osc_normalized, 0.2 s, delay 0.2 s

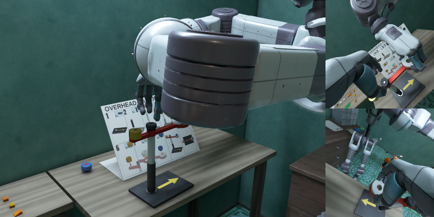R 505 114 261, 1 0 -100, -94 33 -1, 49, tips 21 22 153, 34 91 154, 9 92 154. L 542 249 313, -1 0 -100, -86 50 1, 54, tips 21 -21 153, 34 -95 155, 9 -95 154. Camera 33 1043 627, 48 -82 -31, -86 -51 1

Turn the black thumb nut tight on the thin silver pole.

[-0.010, 0.002, 0.006, 0.000, -0.001, -0.018, 0.42, 0.000, 0.000, 0.000, 0.000, 0.000, 0.000, 0.000, 0.000, 0.000, -0.004, -0.005, -0.100, 0.000, 0.000, 0.000, 0.10, 0.000, 0.000, 0.000, 0.000, 0.000, 0.000, 0.000, 0.000, 0.000]
